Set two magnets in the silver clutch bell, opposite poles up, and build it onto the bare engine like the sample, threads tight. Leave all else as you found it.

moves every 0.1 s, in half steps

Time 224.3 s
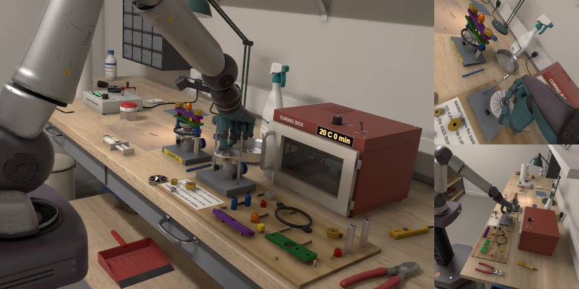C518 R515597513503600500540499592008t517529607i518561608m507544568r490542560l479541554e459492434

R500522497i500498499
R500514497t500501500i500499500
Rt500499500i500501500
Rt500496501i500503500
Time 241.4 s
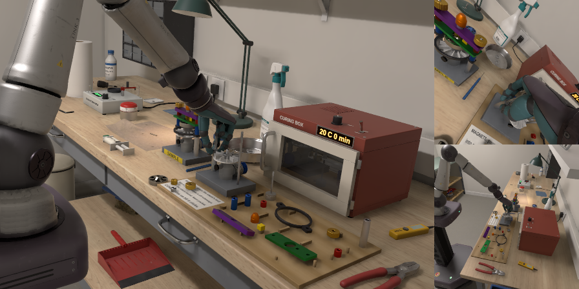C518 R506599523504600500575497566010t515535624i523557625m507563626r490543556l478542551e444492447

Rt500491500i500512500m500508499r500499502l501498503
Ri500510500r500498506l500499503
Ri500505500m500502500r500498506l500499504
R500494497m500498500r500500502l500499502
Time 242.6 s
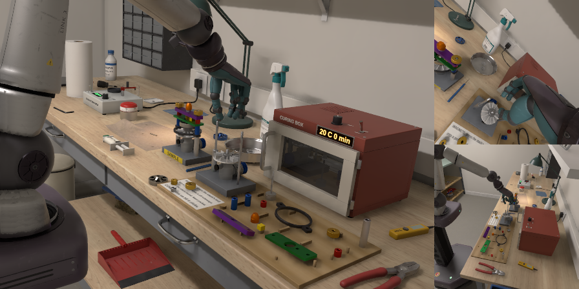C518 R514573514504600500576497565024t515527624i524567625m506567625r490541566l479539559e442487431

R615472375500504503500
R622488367
R623496366500504503500
R623498363
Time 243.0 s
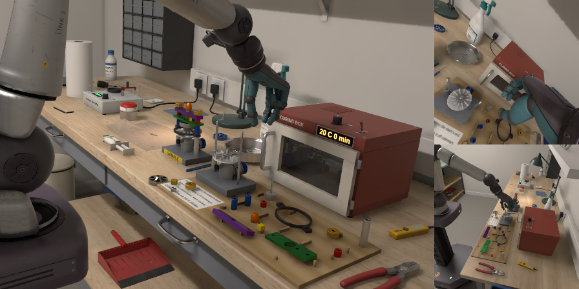C518 R533571494502600500577498564024t515527624i524567625m506567625r490541566l479539559e446486425

R622498365501504501500
R623498363500504500500
R622498365500504500500
R624498364500504500500
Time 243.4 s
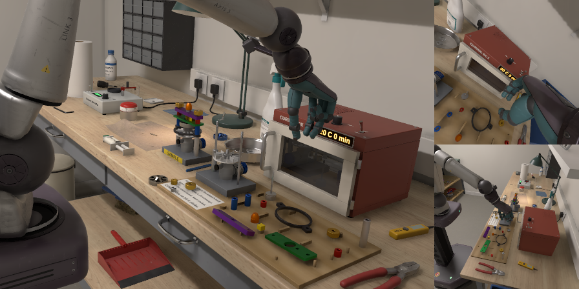C518 R550571476502600500578499562024t515527624i524567625m506567625r490541566l479539559e455488421

R623498366500504503500
R623502366
R615512372500504503500
R604528384500504500500
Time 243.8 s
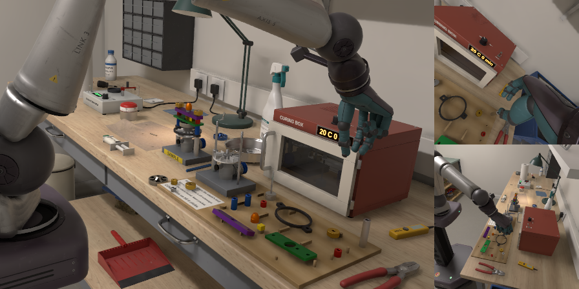C518 R572572453500600500580500560024t515527624i524567625m506567625r490541566l479539559e468493416

R579554410
R553578437
R529596467
R511602483
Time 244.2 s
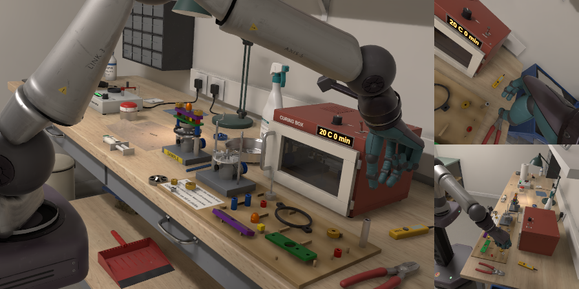C518 R581582443500600500580500560024t515527624i524567625m506567625r490541566l479539559e479500411

R503590494
R497568497
R497540500
R497520500500500500500
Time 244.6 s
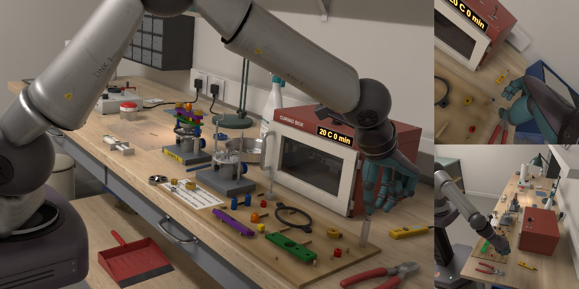C518 R582595443500600500580500560024t515527624i524567625m506567625r490541566l479539559e483503410

hold
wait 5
R497498500
R496498502
hold
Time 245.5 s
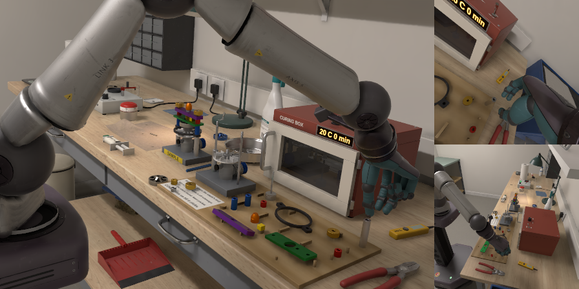C518 R582596443500600500580500560024t515527624i524567625m506567625r490541566l479539559e484504410

hold
hold
R497498500
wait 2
R493510513
R489522523
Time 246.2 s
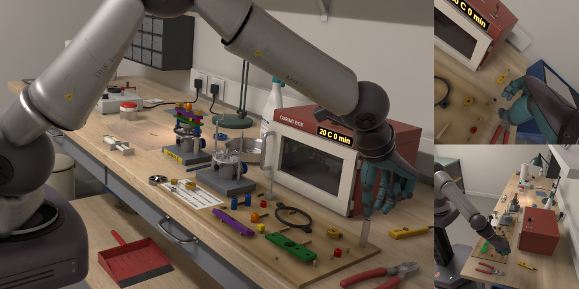C518 R581596444500600500580500559024t515527624i524567625m506567625r490541566l479539559e484503410

R488532527
R489536523
R493536513
R495532506
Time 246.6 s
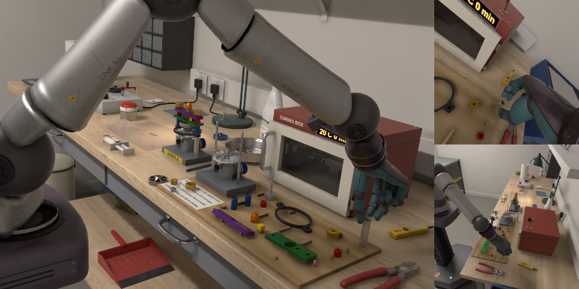C518 R580602447500600500580500560024t515527624i524567625m506567625r490541566l479539559e485505411

R496524502
Rt500504500i500495500m500495500
hold
Rt500504500i500495500m500495500
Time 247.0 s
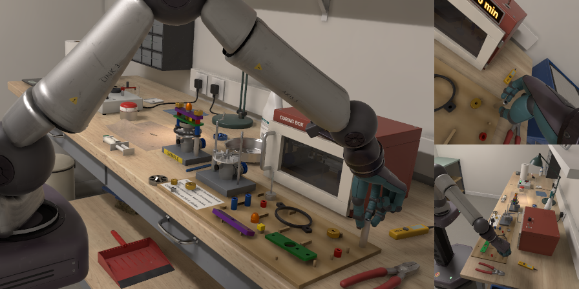C518 R580605447500600500580500560017t515531624i524562625m506562625r490541566l479539559e487506411

Rt500503500i500495500m500495500
Rt500503500i500495500m500495500
Rt500503500i500495500m500495500
Rt500504500i500494500m500495500
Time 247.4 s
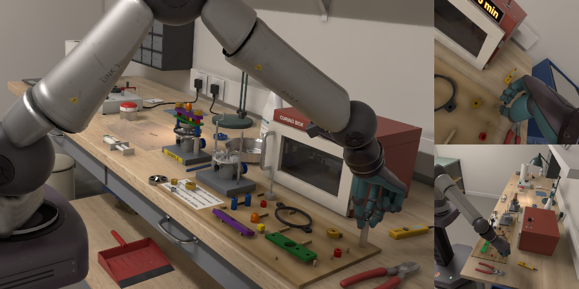C518 R580605447500600500580500560009t515533624i524557626m507557625r490541566l479539559e487506411

Rt500499500i500496500m500499500
Rt500504499i499498499m500498499
Rt501509497i499498498m499497498r500500498l500501498
R499496499t501511497i499497498m499496498r500500497l501500497
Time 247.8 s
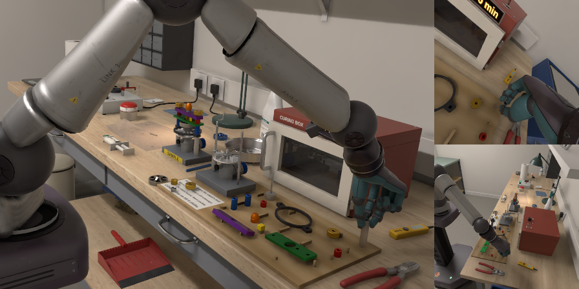C518 R580605447500600500580500560006t516535624i524556625m506556625r490541564l479539558e487506411

R499482499r500500497l501500497
R497466500i499495499m500495498r500500497l501500497
R490452507r500500497
R478444518i499495498r500500497l500500498
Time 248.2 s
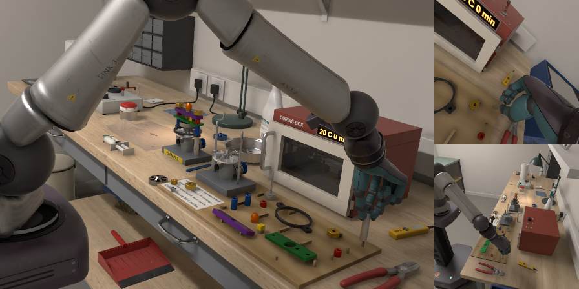C518 R579600448500600500580500559005t516536624i524555626m506555625r490540561l479539555e485504411

R453440541500502500500r500500497l500500498
R428436565500504500500t499509497l500501498
R407432588500504500500r500501498l500501498
R393432600500504500500r500501498
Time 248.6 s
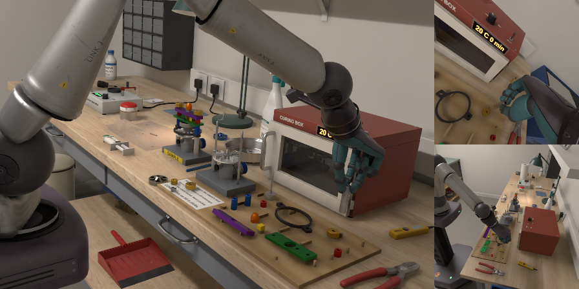C518 R568590458500600500581500558005t515536624i524555625m506556625r490541558l479540552e475497417

R386430604500504500500m500495497l500501499
R384430606500506500500
R384430606500506500500r499501499l500501499
R384430606
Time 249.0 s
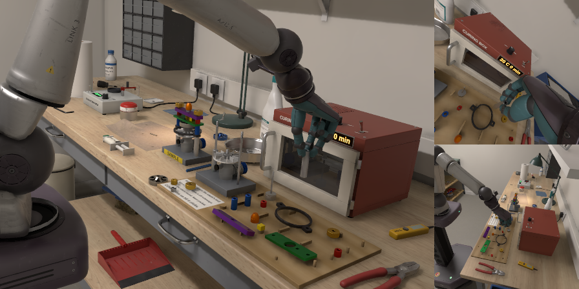C518 R550579475500600500583500556005t515536624i524555625m506556625r490542556l478541551e458490424

R384430606500506500500
R384430606
R390434600501506501500
R398440591501506501500
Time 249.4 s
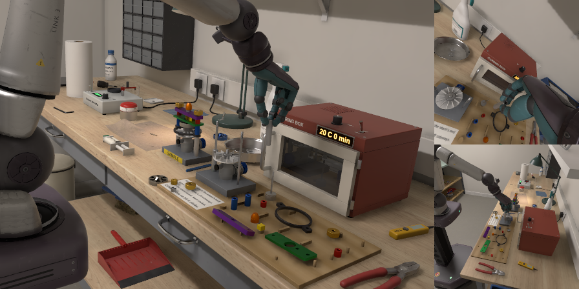C518 R532568492500600500584500554005t515536624i524555625m506556625r490542556l478541551e444486426

R415450576
R433462560500504500500
R452478543
R468492528
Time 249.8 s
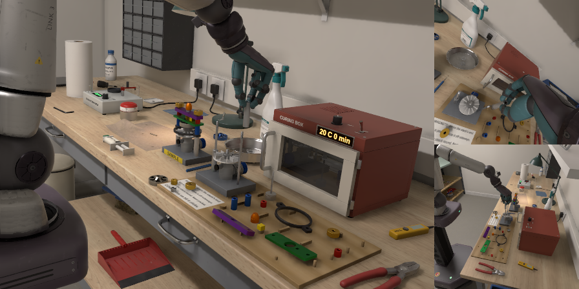C518 R522563502500600500586500552005t515536624i524555625m506556625r490542556l478541551e439485425

R481498515
hold
hold
hold
hold
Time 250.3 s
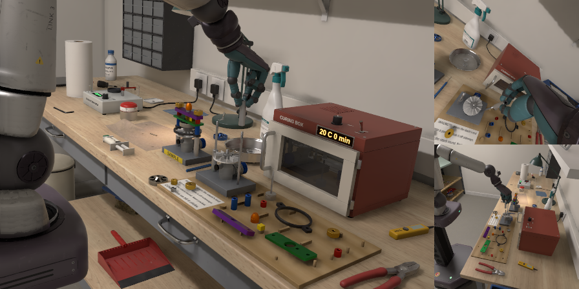C518 R520563503500600500586500552005t515536624i524555625m506556625r490542556l478541551e439485426

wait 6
R501498496
hold
hold
hold
R498500496
hold
hold
R500506497501500501500
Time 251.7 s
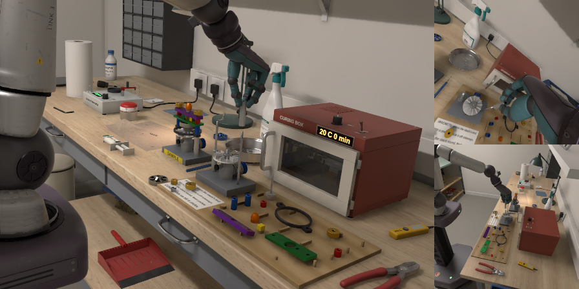C518 R520563503500600500586500552005t515536624i524555625m506556625r490542556l478541551e439485426

R503512497
R503516497
R501514499
hold
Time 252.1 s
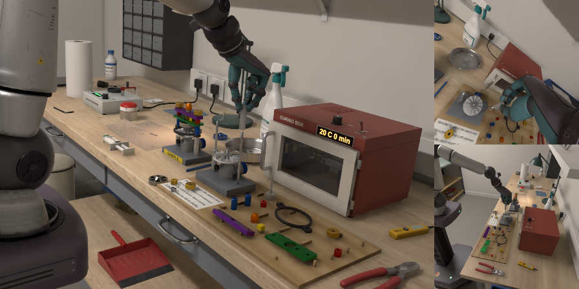C518 R521566503500600500586500552005t515536624i524555625m506556625r490542556l478541551e440485426

hold
hold
R500500497
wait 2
R500502497
R500506497
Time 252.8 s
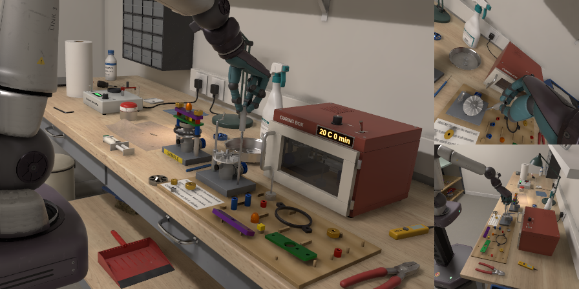C518 R521566503500600500586500552005t515536624i524555625m506556625r490542556l478541551e440485427

R500510497
R499510499
hold
hold
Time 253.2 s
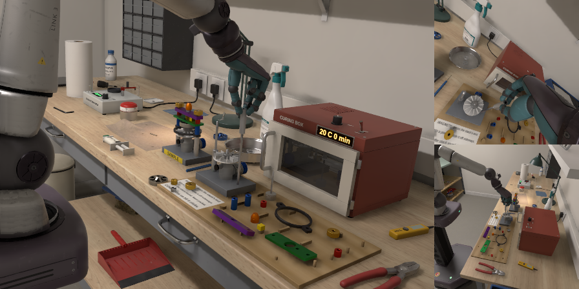C518 R521568504500600500586500552005t515536624i524555625m506556625r490542556l478541551e440486427

R500500497
hold
hold
hold
R498518496
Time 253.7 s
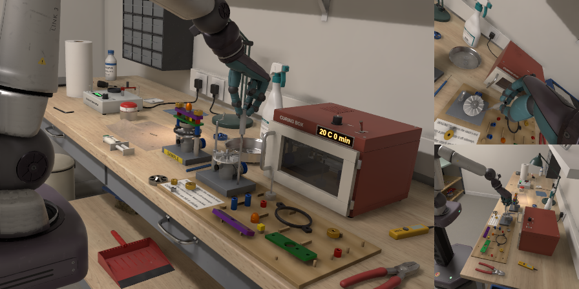C518 R521568504500600501586500552005t515536624i524555625m506556625r490542556l478541551e440486427

R498536496
R498556496
R500566497
R499574499
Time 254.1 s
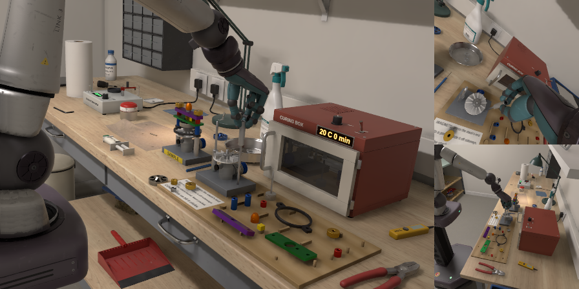C518 R521577503500600500586500552005t515536624i524555625m506555625r490542556l478541551e442486430

R497574497
R497572497
R498574496
R499574499
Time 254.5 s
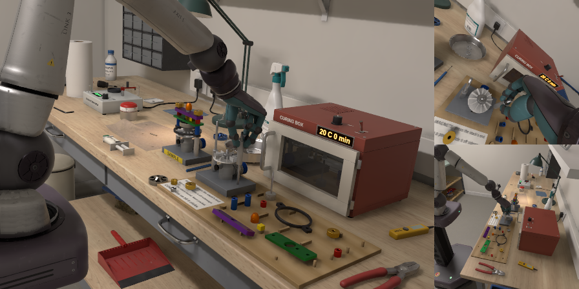C518 R521589503500600500586500552005t515536624i524555625m506555625r490542556l478541551e445488434

R500572497
R499560499
R498544496t500507498m500497499r500501500
R498526496t500503500i500499500m500499500
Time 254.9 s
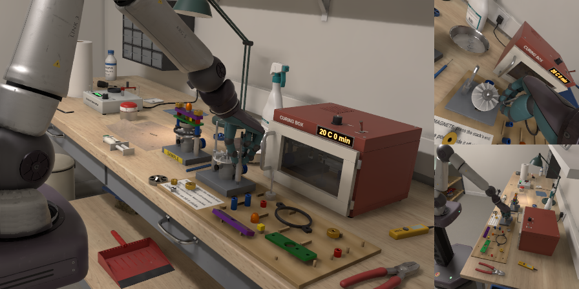C518 R521598503500600500586500552005t515535624i524555625m506556625r490542556l478541551e448490440

Rt500499500i500501500m500501500r500499500
Rt500497500i500503500m500503500r500499500
Rt500495500i500505500m500505500
Rt500492500i500511500m500510500r500500503l500500503
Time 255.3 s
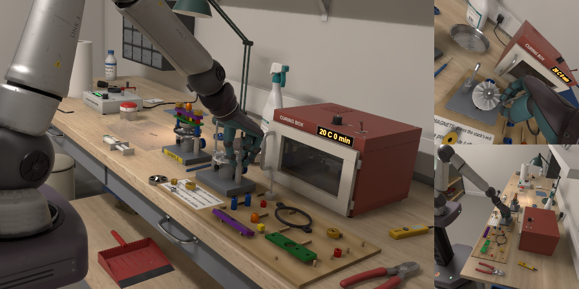C518 R521599503500600501586500552014t515531624i524560625m506560625r490542556l478541551e448491441

Rt500495500i500509500m500508500r500499504l500499503
Ri499505500m500504500r500499507l501498506
R501496499l500499503
R504480496r500500504l500500503
